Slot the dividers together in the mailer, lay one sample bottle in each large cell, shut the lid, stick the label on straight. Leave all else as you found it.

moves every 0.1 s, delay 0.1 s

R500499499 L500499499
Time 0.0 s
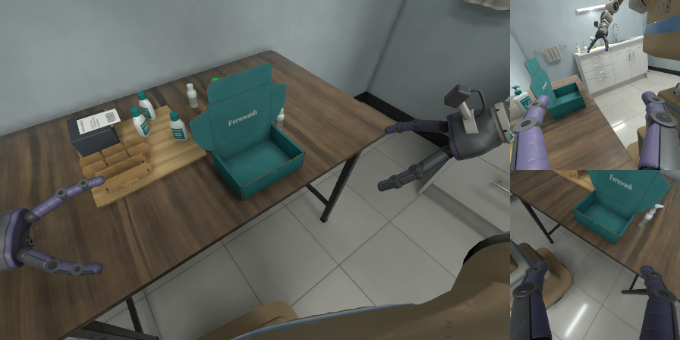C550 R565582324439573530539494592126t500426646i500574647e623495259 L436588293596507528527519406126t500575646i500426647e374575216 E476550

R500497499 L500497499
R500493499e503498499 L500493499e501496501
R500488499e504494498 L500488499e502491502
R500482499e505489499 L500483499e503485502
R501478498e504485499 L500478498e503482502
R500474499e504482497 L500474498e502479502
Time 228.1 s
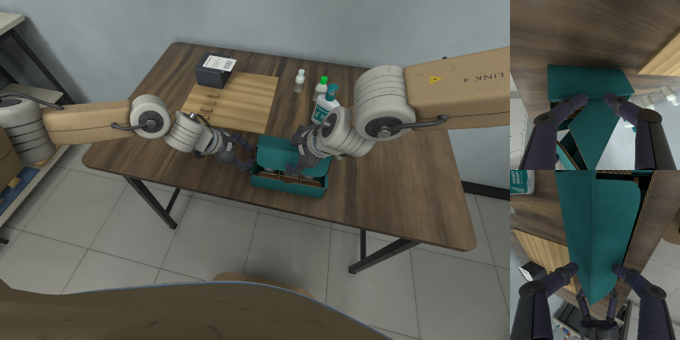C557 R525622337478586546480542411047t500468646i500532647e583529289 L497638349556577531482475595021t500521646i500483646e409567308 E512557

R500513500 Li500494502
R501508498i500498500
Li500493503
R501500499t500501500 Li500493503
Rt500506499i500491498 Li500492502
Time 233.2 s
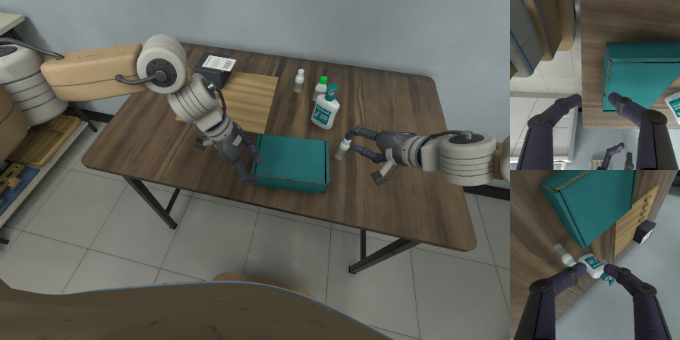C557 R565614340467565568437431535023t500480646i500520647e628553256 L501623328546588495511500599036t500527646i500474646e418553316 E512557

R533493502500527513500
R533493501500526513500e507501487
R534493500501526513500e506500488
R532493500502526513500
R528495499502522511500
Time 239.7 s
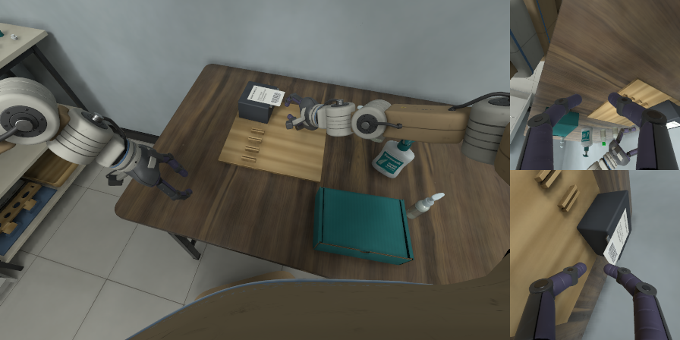C557 R529635391463557573474418551023t500480646i500520647e596568308 L459623318544588515467500594036t500527646i500474646e389553271 E486557

hold
hold
hold
hold
R495499506
R491499514
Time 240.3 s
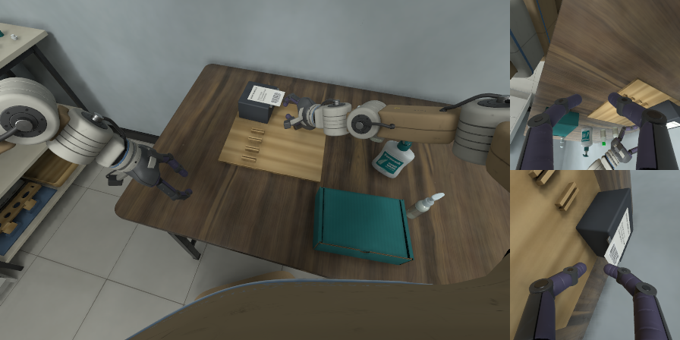C557 R529636392463557573474418551023t500480646i500520647e594569308 L459623318544588515467500594036t500527646i500474646e389553271 E486557

R489499517500501499500
R490498516
R491498515
R492498514500500500500
R495498508
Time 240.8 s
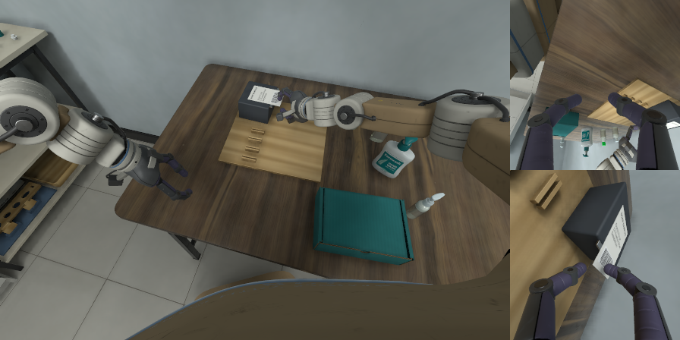C557 R524636400464557573474418551023t500480646i500520647e584569311 L459623318544588515467500594036t500527646i500474646e389553271 E486557

hold
hold
Rt500506500i500494500
hold
Rt500506500
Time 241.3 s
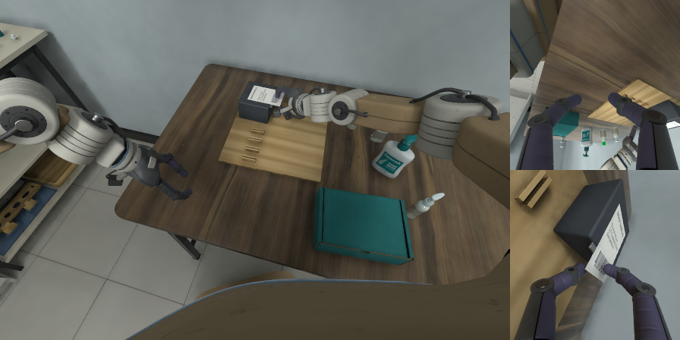C557 R523636402464558573474418551018t500483646i500518647e581569312 L459623318544588515467500594036t500527646i500474646e389553271 E486557

Rt500506500i500494500
Rt500506500i500494500
Rt500506500i500494500
Rt500506500i500494500
Ri500494500
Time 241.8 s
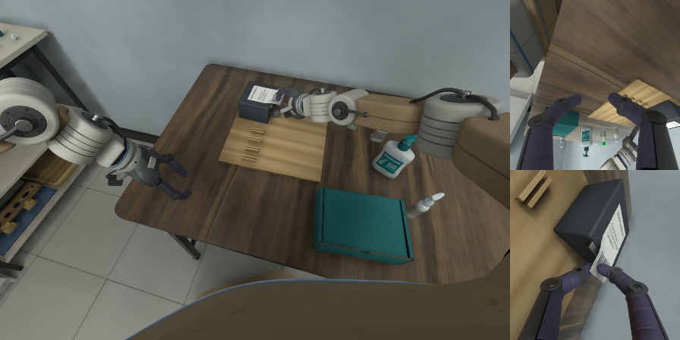C557 R523636402464558573474418551001t500492646i500510647e581570312 L459623318544588515467500594036t500527646i500474646e389553271 E486557

R500498499t500504498i500492497
Rt500509495i500485492
Rt500513492i500480488
Ri500481490
Rt500513494i500480490
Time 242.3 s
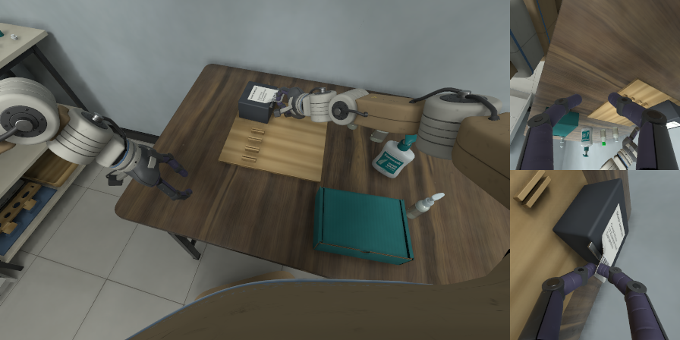C557 R523636403464557574474418551000t500494645i500508647e581569312 L459623318544588515467500594036t500527646i500474646e389553271 E486557

hold
hold
R500490498
R499480499t500511494
R498473499t500509496i500482492
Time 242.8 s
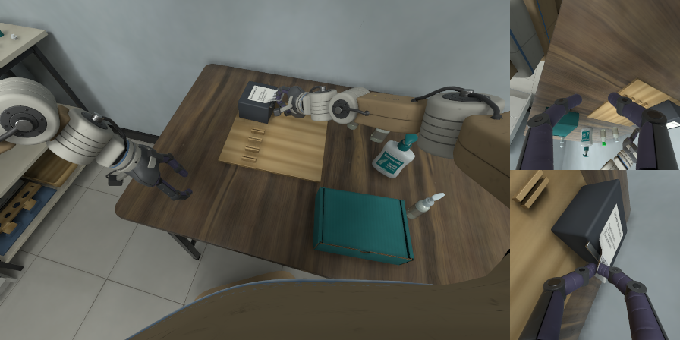C557 R523634402464557573474418551000t500496645i500508647e582569312 L459623318544588515467500594036t500527646i500474646e389553271 E486557

R497471499t500507497i500484493e505484506
R496471500t500505498i500486494
R495469501t500503499i500490496
R496469500t500504498
R496471497500499500500
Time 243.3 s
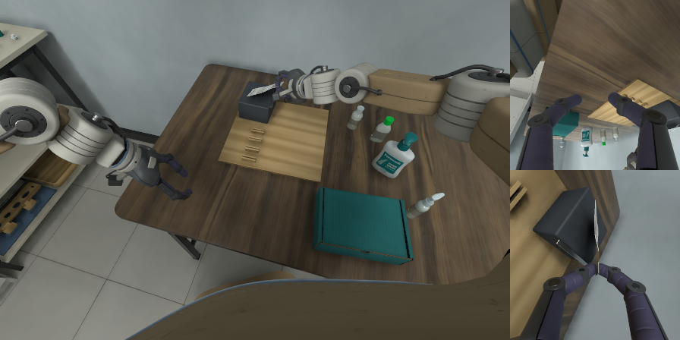C557 R521620403464557574474418551000t500495646i500508647e586562314 L459623318544588515467500594036t500527646i500474646e389553271 E486557

R495476489500496500500
R494483480500493499500
R491491466501489498500
R489498453502485497500i500489495e522497493
R487504444503483495500t500506497i500488494e522499491
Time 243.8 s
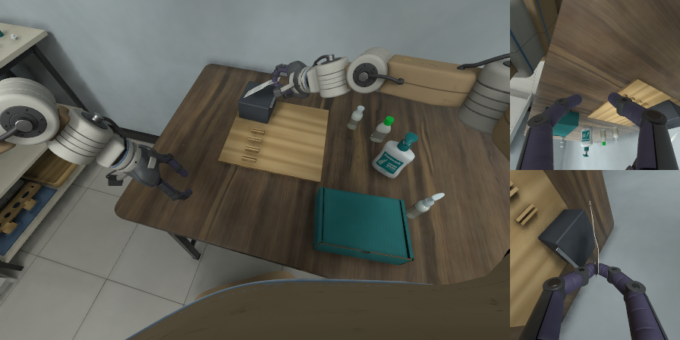C557 R517612393457558569466418547000t500495646i500507647e593557313 L459623318544588515467500594036t500527646i500474646e389553271 E486557

R486506441505482494500t500508496i500486493e519501491
R485508440507482493500t500509496i500484492
R484508440509482492500t500510495i500482491
R481508440512482490500t500511494i500480489
R479507441514482489500
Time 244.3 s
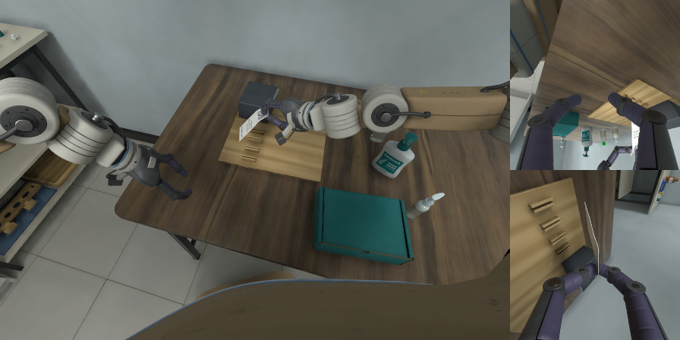C557 R509615363444557560444420523000t500495645i500507647e603558308 L459623318544588515467500594036t500527646i500474646e389553271 E486557

R476505443514482491500e494514497
R474504444513482494500t500507497i500486493e491516497
R472500445511482499500t500504499i500491496
R472494449509483504500t500504498i500490495
R477490459508486507500t500506497i500488494
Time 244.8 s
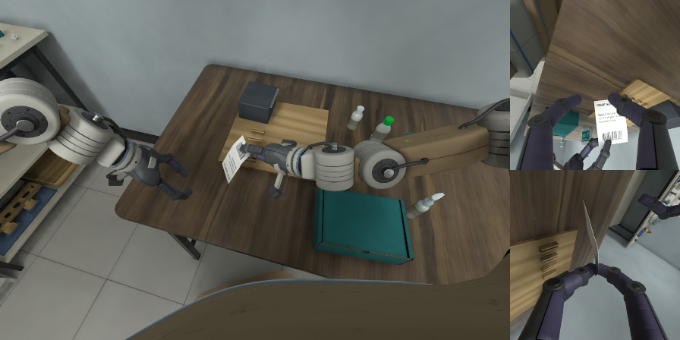C557 R496618334432550553435425487000t500495646i500507647e601567306 L459623318544588515467500594036t500527646i500474646e389553271 E486557

R482489469506489508500t500508496i500486493
R491492484504494506500t500509496i500484492
R496496493t500505498i500490495
Rt500504498i500491496
R500499499
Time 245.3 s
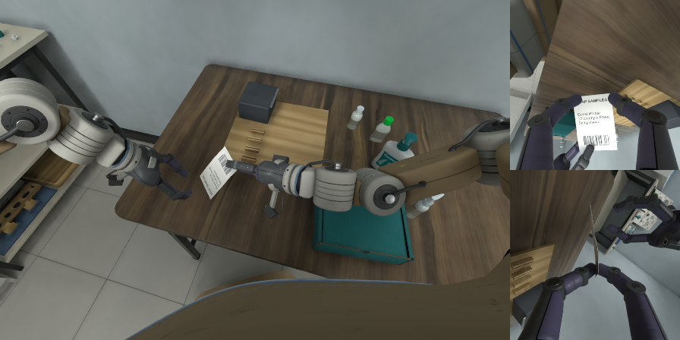C557 R489614324421540547444421473000t500495645i500507647e599574302 L459623318544588515467500594036t500527646i500474646e389553272 E486557

hold
hold
hold
R501500499
hold
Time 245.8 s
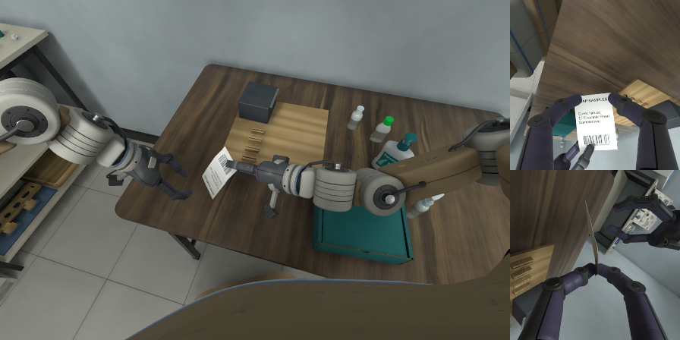C557 R489614324421540547444421473000t500495645i500507647e600574302 L459623318544588515467500594036t500527646i500474646e389553271 E486557

hold
hold
B499499497
B496494487
B492488472
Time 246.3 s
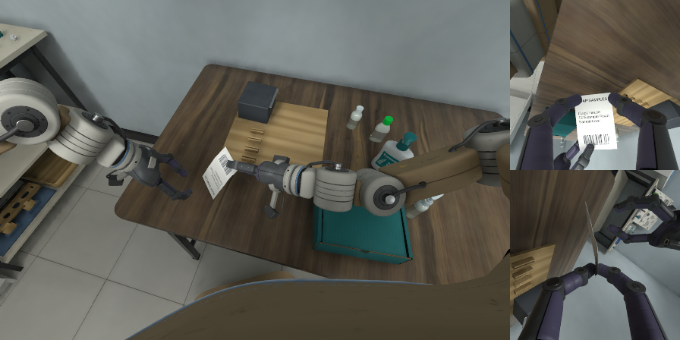C557 R489614324421540547444421473000t500495645i500507647e600574303 L459623318544588515467500594036t500527646i500474646e389553271 E486557

B488482457
B483476444
B480472435
B477469427
B477468425
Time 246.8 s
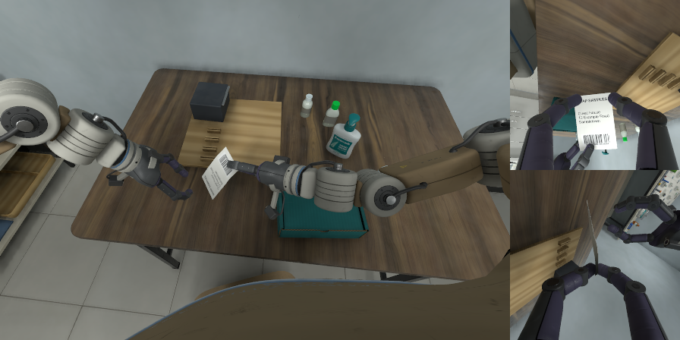C557 R490614323421540547444421473000t500495645i500507647e596574305 L459623318544588515467500594036t500527646i500474646e386553269 E486557

B477468424
B477469425
B479471432
B482475443
B486480455
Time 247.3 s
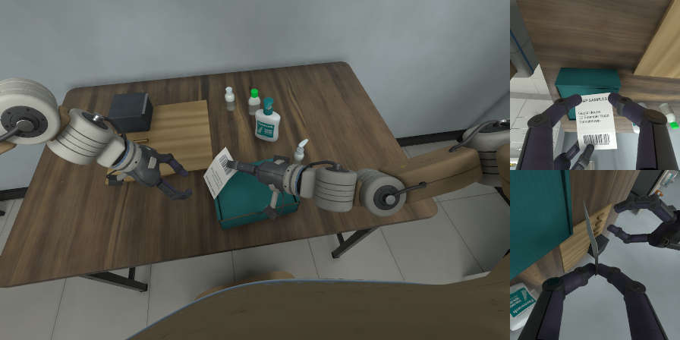C557 R489614324421540547445421473000t500495645i500507647e596574305 L459623318544589515467500594036t500527646i500474646e386553270 E486557

B491486468
B496493484
hold
hold
hold
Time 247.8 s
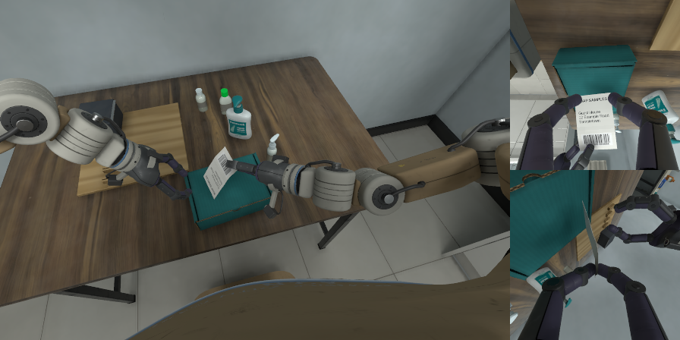C557 R489614324421540547444421473000t500495645i500507647e599574302 L458623318544588515467500594036t500527646i500474646e389553271 E486557

hold
hold
hold
hold
R498507498499505500500
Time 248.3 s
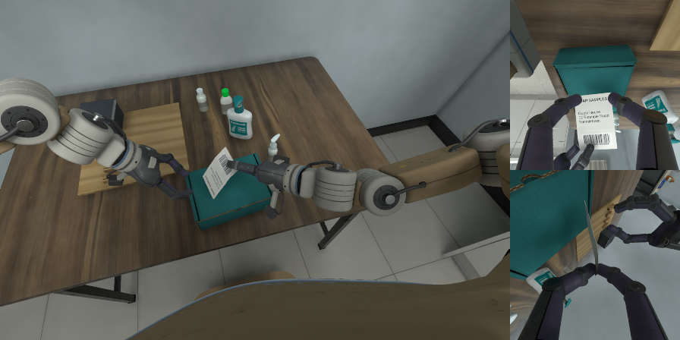C557 R489614324421540547444421473000t500495645i500507647e600574302 L459623318544588515467500594036t500527646i500474646e389553272 E486557

R497515497498509499500 L501499499
R498518497499509499500t500505498i500490495 L508503501
R500516498499506499500i500491496 L515507504
R505514500500503500500 L518510505
R509513502 L518511505500499500500
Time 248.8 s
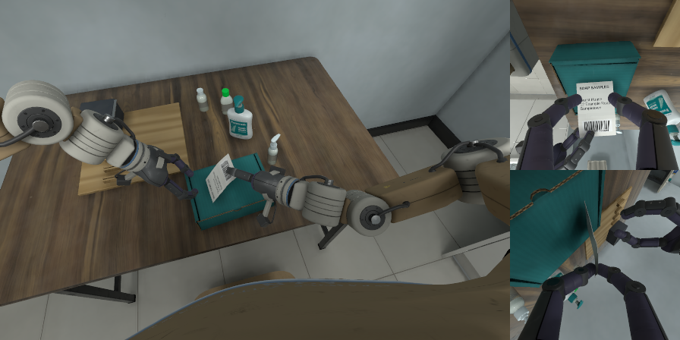C557 R489622324427542554441421481000t500495645i500507647e595582299 L463626320544588515467500594036t500527646i500474646e392554273 E486557

R511513503 L515512504
R510514502 L511512503
R506515501 L508513502
R503513500 L507512501
R501507499 L504507500
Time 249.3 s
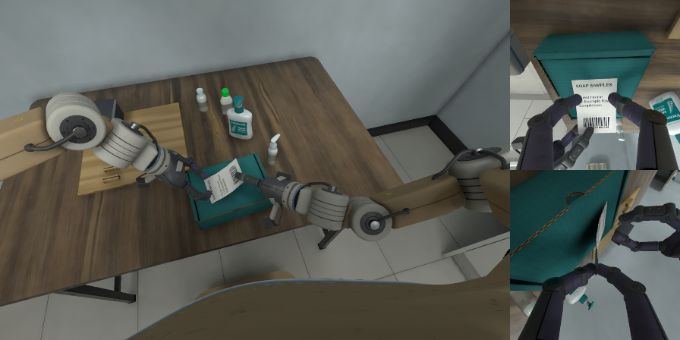C557 R493630325427541555441421481000t500495645i500507647e597583296 L469633322544588515466500594036t500527646i500474646e399558276 E486557

hold
hold
hold
hold
R500499497500502500500 L501505499
R500499496500503500500 L501511498
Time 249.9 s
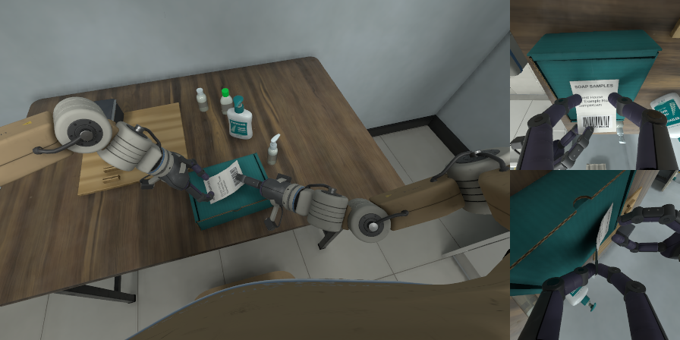C557 R493631325427541555441421481000t500495645i500507647e597584295 L470634322544588516466500594036t500527646i500474646e400560276 E486557

L501512498
L500508499
L500504499
hold
Ri500490495 Lt500501501
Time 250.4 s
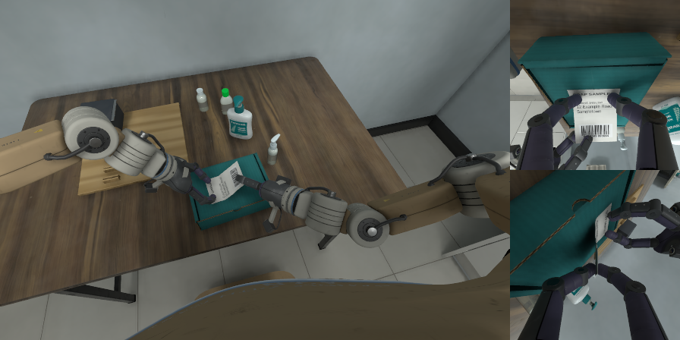C557 R493632324429542557441421483000t500494646i500507647e596586294 L470639322544588516466500594035t500526645i500474646e401562276 E486557

hold
Lt500502501
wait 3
Lt500503501
R500498499
hold
hold
Rt500502499i500495498
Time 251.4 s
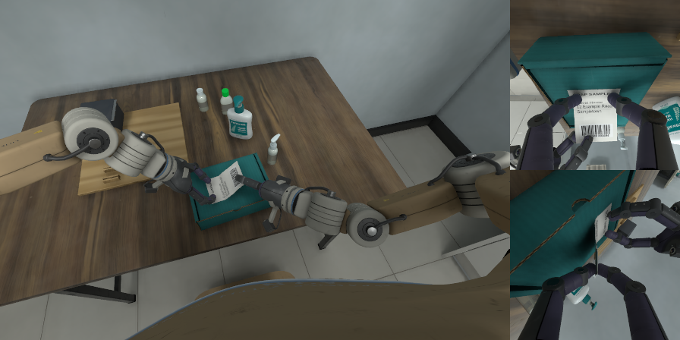C557 R493632325429542557441421483000t500494646i500507647e596586294 L470639322544588516466499594035t500526646i500474646e401562276 E486557

Rt500499500i500499500
Rt500498500i500502500 Lt500504501
Rt500496500i500504500 Lt500504502
Rt500489500i500511500
Rt500483500i500513500
Rt500484500
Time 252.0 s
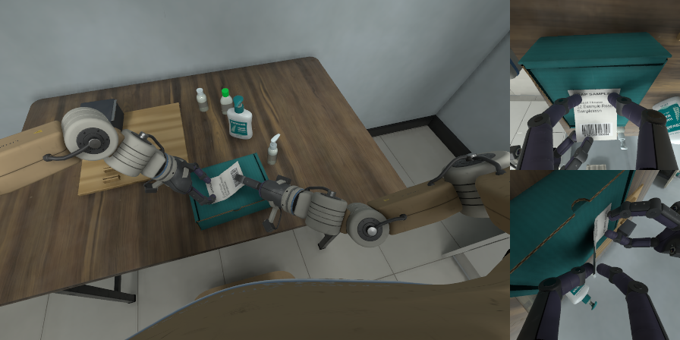C557 R493631325429542557441421483006t500489646i500511647e596586294 L470638322544588516466499594036t500526646i500474646e401562276 E486557

Rt500489499
Rt500494499
Rt500498499
Lt500505501
Rt500502500
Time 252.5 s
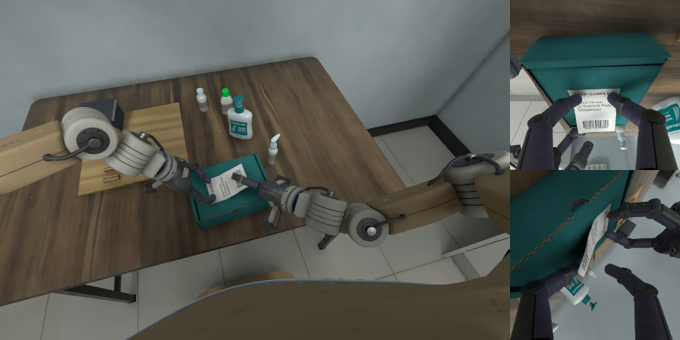C557 R493632325429541556441421483033t500472645i500521647e596586295 L471638322544588516466499594035t500526646i500474646e401562276 E486557

Rt500503501
Rt500504501
Rt500504501
hold
R504498497t500502500e502497502
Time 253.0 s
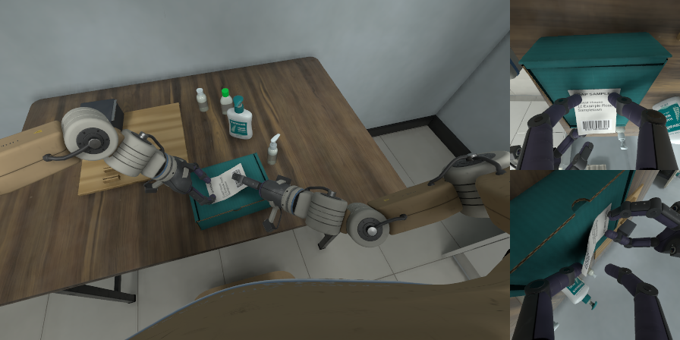C557 R493631325429542557441421483029t500476646i500521647e596585295 L470638322544588516466499594036t500526646i500474646e401562276 E486557

R512497491 Lt500505501
R520495487 L501499499
R525493485t500502499 L502495499
R526488487t500501500 L509490502
R527481492t500499500 L517488505t500499499
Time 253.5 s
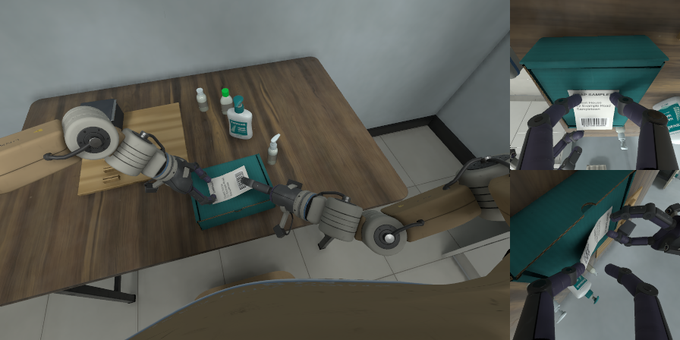C557 R501630320429542556440421483027t500478646i500521647e602584292 L471638322544588516467500594040t500530647i500474646e401562276 E486557

R528477495t500499500 L521491506t500496499
R525478497 L520495506
R517483497 L515499505
R508491498 L510506503
L505510500
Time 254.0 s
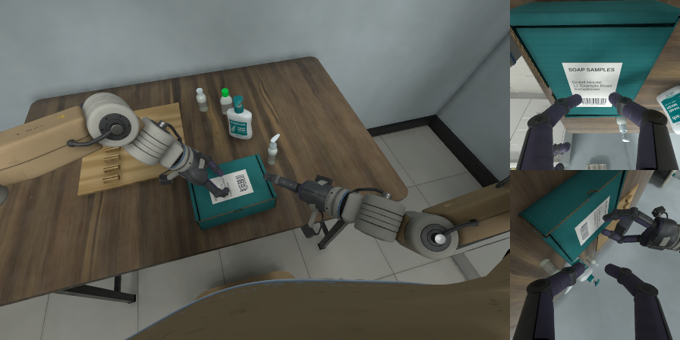C557 R513621318429542557441421483027t500478646i500521647e615575288 L480635326544589515466500594037t500527646i500474646e409560280 E486557

L501510499
L500506499
hold
L501499498
L503495499
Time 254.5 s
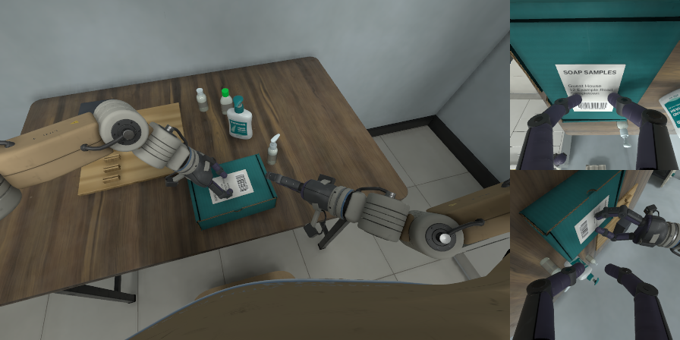C557 R514620318429542557441421483027t500478646i500521647e616575288 L481639326544588516466500594036t500526646i500474646e411562280 E486557

L509492502
L517491505
L520495506
L516500504
L510504502
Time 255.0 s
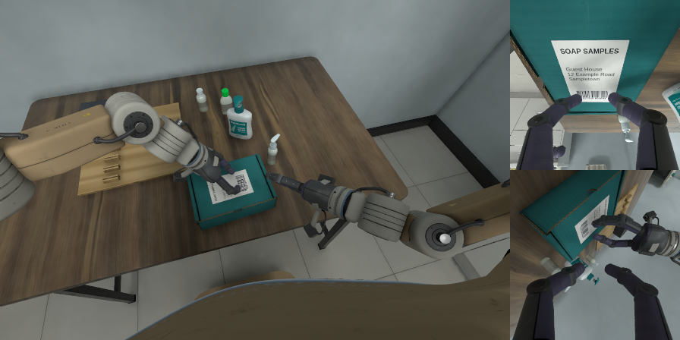C557 R514620318429542557441421483027t500478646i500521647e616575288 L487636328544588515466500594036t500527646i500474646e417560282 E486557

L504507501
L501506499
L499503499
hold
hold
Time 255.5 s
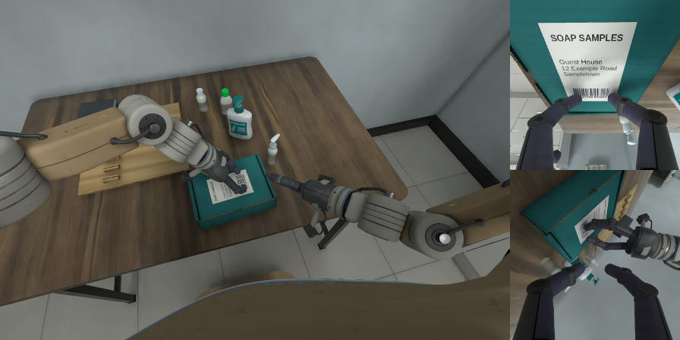C557 R514620318429542557441421483027t500478646i500521647e616575288 L490639330544588516466500594036t500526646i500474646e421561283 E486557

hold
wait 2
L496491496t500502501
L493481495
L486473494
L478471491t500499500
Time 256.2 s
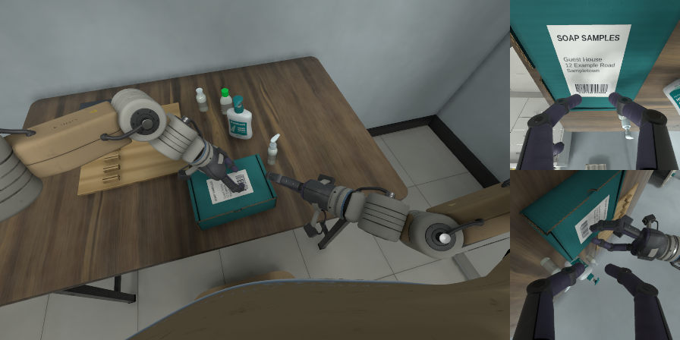C557 R514620318429542557441421483027t500478646i500521647e615575288 L489634329544588516466500594037t500527646i500474646e419560283 E486557

L470469488
L464467486
L461465485
L462466485
L467470487
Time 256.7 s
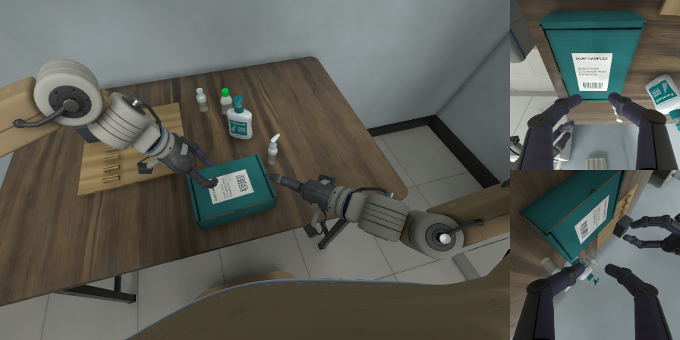C557 R514620318429541557441421483027t500478646i500521647e616575288 L472618323544588516466500594036t500526646i500474646e402553279 E486557

L475478490
L486487494
hold
hold
hold
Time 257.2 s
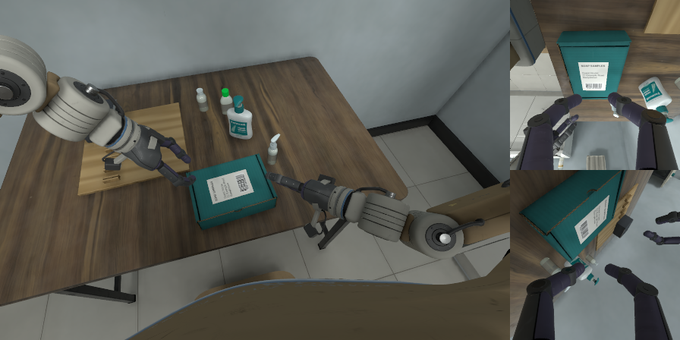C557 R514620318429542557441421483027t500478646i500521647e616575288 L464610320544588516466500594036t500526646i500474646e392548275 E486557

hold
R505490500t500494500i500506500 L496491497t500506499i500494500
R510482502t500486500i500514500 L492484496t500510499i500490500e493488497
R514476503 L490479495t500509500e491482496
R514475504i500509500 L491481495e492479497
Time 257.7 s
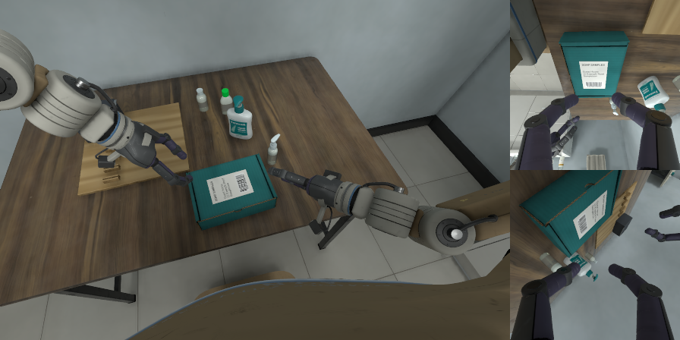C557 R516616319429542557441421483045t500468646i500530647e618572288 L462607319544588516466500594050t500534646i500467646e391546274 E486557

R514475504 L494488497
R512479503 L498495498
R507486502 L499498499
R502494500
R500498499500500500500
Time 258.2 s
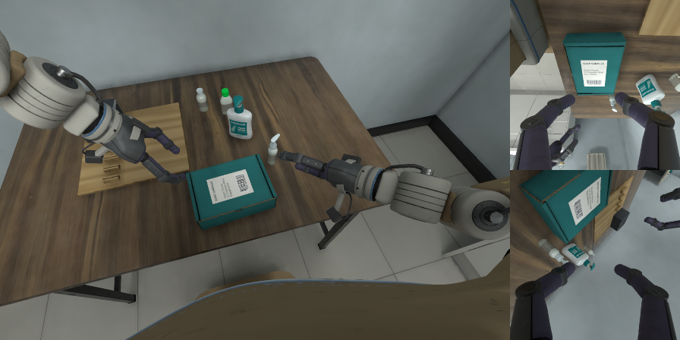C557 R522606321429542557441421483055t500464646i500535647e626561286 L460603318544588516466500594056t500537646i500464646e388540273 E486557

hold
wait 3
R499499498
R498500498
hold
R499499499
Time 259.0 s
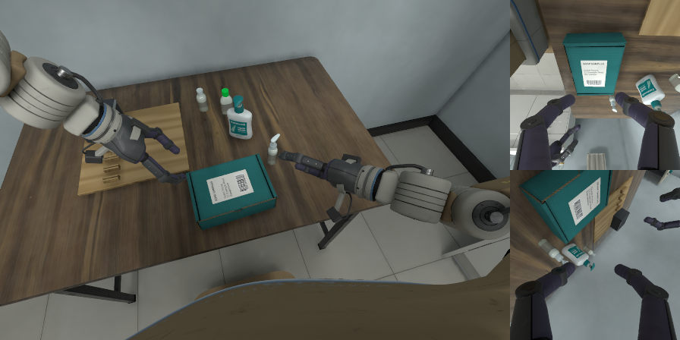C557 R522607321429542556441421483055t500464646i500535647e626561286 L460603318544588516466500594056t500537646i500464646e388540273 E486557

hold
hold
hold
hold
hold
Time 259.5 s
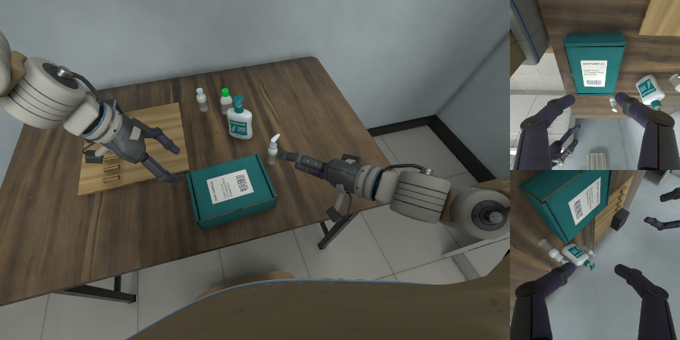C557 R522607321429542557441421483055t500464646i500535647e626561286 L460603318544588516466500594056t500537646i500464646e388540273 E486557

hold
hold
hold
hold
hold
